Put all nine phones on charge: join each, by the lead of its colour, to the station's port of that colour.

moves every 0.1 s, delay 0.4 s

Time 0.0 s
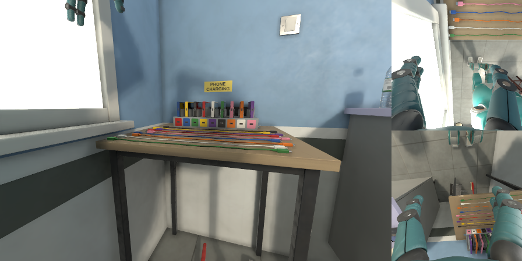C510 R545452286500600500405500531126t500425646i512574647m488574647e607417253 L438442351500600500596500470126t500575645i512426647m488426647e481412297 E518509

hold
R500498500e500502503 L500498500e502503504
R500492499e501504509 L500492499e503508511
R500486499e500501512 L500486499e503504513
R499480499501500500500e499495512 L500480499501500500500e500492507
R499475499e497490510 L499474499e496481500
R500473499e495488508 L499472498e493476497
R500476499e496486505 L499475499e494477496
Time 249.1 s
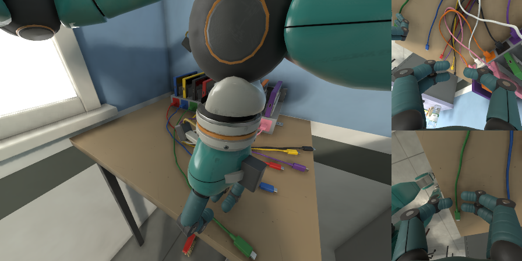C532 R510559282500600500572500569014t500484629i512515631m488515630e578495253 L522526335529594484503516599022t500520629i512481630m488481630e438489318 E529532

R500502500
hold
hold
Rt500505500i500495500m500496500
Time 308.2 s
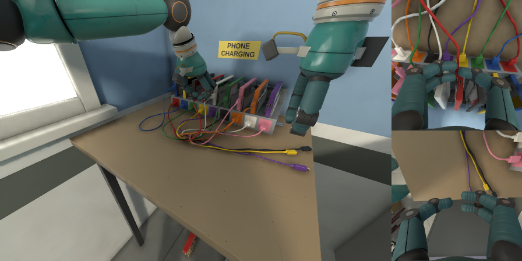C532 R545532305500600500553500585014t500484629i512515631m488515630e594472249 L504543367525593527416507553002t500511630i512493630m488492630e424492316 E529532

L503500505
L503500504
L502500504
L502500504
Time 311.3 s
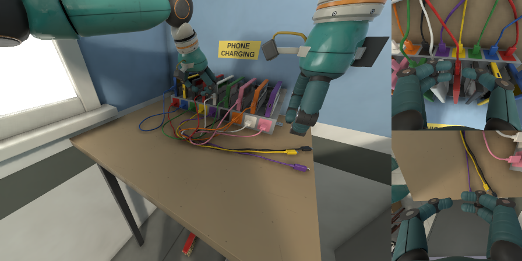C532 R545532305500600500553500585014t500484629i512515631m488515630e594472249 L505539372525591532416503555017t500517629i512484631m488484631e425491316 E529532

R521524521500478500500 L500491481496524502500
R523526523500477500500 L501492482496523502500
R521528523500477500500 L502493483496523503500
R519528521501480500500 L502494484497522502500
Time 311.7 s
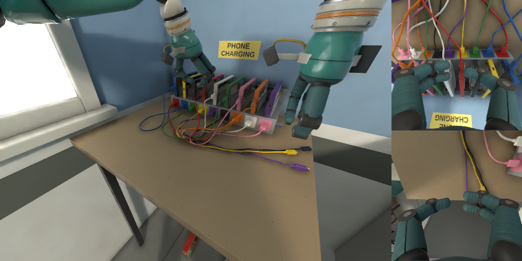C532 R548536307500600500543500590021t500481629i512519631m488519630e594473249 L501530363527593526425504566022t500520629i512481631m488481631e419486316 E529532

R513525517501486500500 L502495486497520502500
R507519512501493500500 L501496488497516502500
R503513508 L501497491498511501500
R501509505500499499500 L501498495499507501500
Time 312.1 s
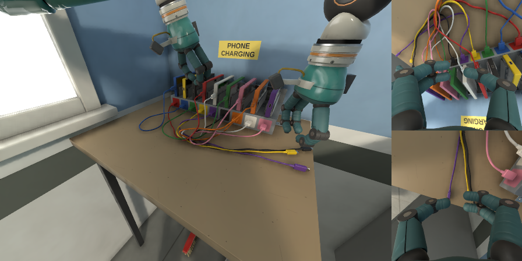C532 R557547317500600499511501599021t500481629i512519631m488519630e590479251 L502526354531595510453506588022t500520629i512481631m488481631e418484316 E529532

L501499498
L500500500500501500500
R500500500
hold
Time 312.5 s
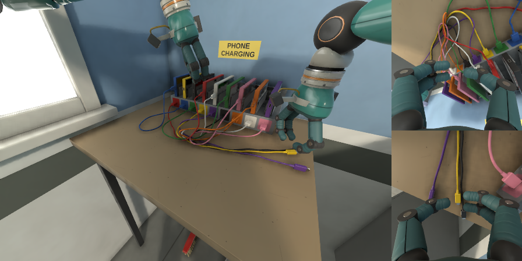C532 R561556323499600500498500600021t500481629i512519631m488519630e584484253 L502525348529596498477509597022t500520629i512481631m488481631e420483317 E529532

Rt500502500i500497500m500497500
R502502499500501500500t500504499i500498499m500498499
R505505498t500502500i500498500m500497500
R507508498500501500500t500503499i500498499m500498499
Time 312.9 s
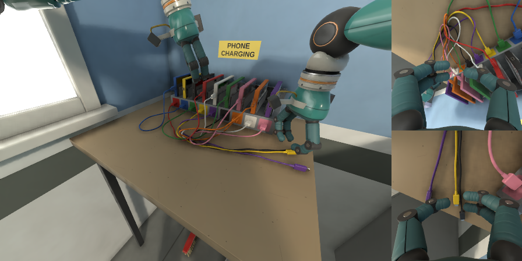C532 R561557324500600500497500600021t500481629i512519631m488519630e583484254 L503524348529596497480509597022t500520629i512481631m488481631e420483317 E529532

R508509498501502500500t500505497i500496498m500496498
R505509499t500501500i500499500m500499500
R502508499t500498502m500501501e500501500
R500505500
R500502500i500501501
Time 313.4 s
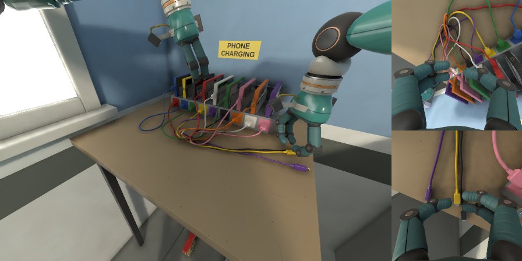C532 R563559323500600500499500600016t500483629i512517630m488516630e584485253 L503524348529596497479509597022t500520629i512481631m488481631e420483317 E529532

R500503499m500502502
hold
hold
R498502500m500503503 L500500500
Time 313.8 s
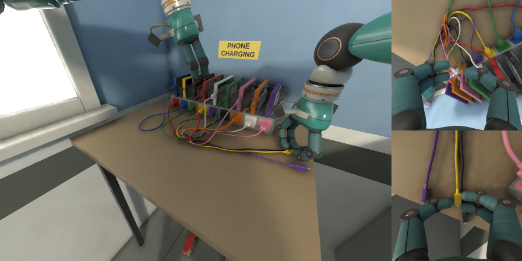C532 R565562323500600501500499600014t500484629i512515630m488515629e584486253 L503524348529596497479509597022t500520629i512481631m488481631e420483317 E529532

R497502500t500505500i500496500m500499503
Ri500495500m500497502
Rt500505500i500495500m500495500
Rt500499500i500495500m500494500
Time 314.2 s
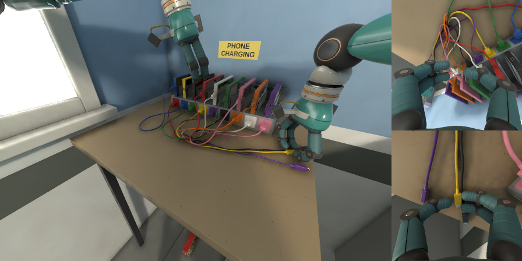C532 R565562323500600501500499600015t500483630i512516630m488514629e584486253 L503524348529596497479509597022t500520629i512481631m488481631e420483317 E529532

Rt500501499i500498499m500498499
Rt500504497i500497498m500497498
hold
hold
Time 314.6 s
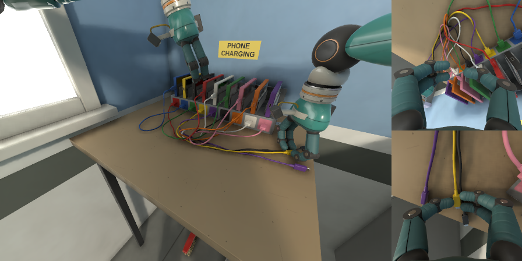C532 R564562323500600501500499600009t500487630i512513631m488513631e584487253 L503524348529596497479509597022t500520629i512481631m488481631e420483317 E529532

hold
R500498500
R500496500
R499492499i500497499m500497499
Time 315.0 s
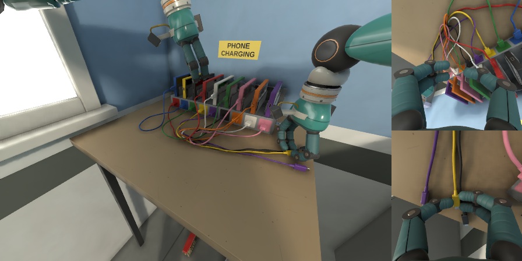C532 R564562323500600501500499600008t500487629i512511631m488512631e584487253 L503524348529596497479509597022t500520629i512481631m488481631e420483317 E529532

R498488498t500504498
R496485497t500505497i500496498m500497498
R494484496
R495488497t500506497i500495498m500496498
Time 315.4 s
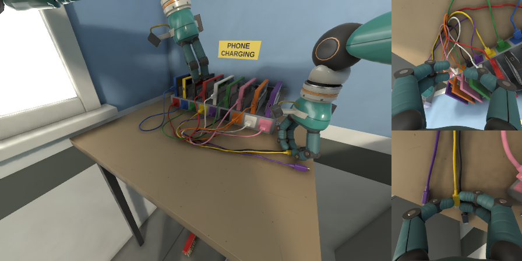C532 R564562323500600501500499600007t500487629i512511630m488512630e584486253 L503524348529596497479509597022t500520629i512481631m488481631e420483317 E529532

R497493498
R498497499t500507496i500494497m500495497
hold
R500500500t500508495i500493496m500493497
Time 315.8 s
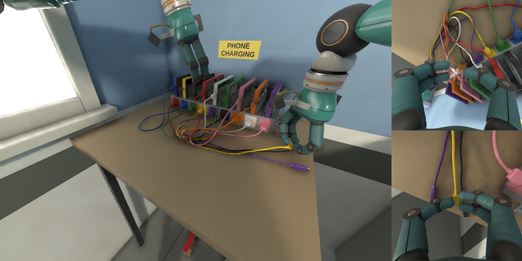C532 R562555321500600501500499600007t500487629i512511631m488512630e587483252 L503524348529596497479509597022t500520629i512481631m488481631e420483317 E529532

hold
R500500499
R498500497500502500500t500510494i500492496m500492496
R496500493500505500500
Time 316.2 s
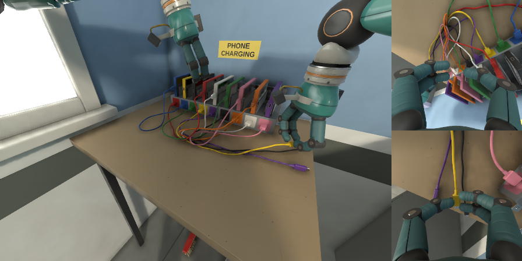C532 R561553321500600501500499600007t500487630i512511631m488512630e587482252 L503524348529596497479509597022t500520629i512481631m488481631e420483317 E529532

R493500487500510500500
R490499482500514501500
R488499479500516501500e511498492
R486500477499518500500e511498493
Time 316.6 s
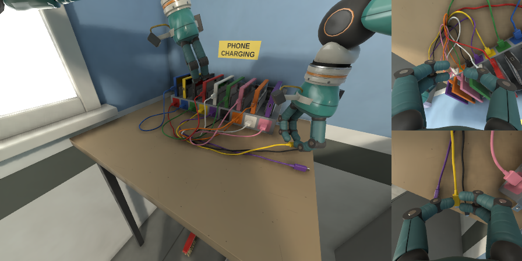C532 R561553320500600501501499600007t500487630i512511631m488511631e588482252 L503524348529596497479509597022t500520629i512481631m488481631e420483317 E529532

R485502477499518500500e509501493
R486505476499518500500
R486504476500518500500
R486509476500517500500
